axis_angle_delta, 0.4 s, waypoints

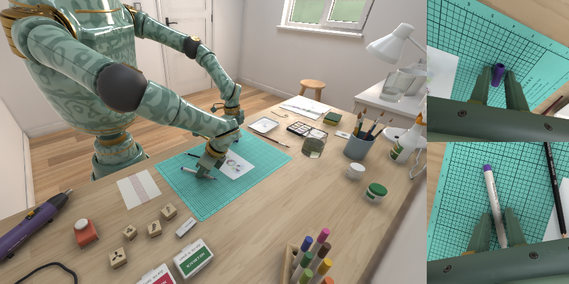R 463 -229 17, -40 11 -91, 29 96 -1, 22. L 577 3 16, 15 -10 -98, 56 83 0, 22. Camera 557 -736 515, -8 81 -58, 99 11 1

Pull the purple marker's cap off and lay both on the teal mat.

right position: 0.0 0.0 0.1; rotation: 0.05 0.21 0.98 0.5; gripper: 2.5
left position: 0.0 0.0 0.2; rotation: 0.12 0.98 -0.15 0.1; gripper: 2.5
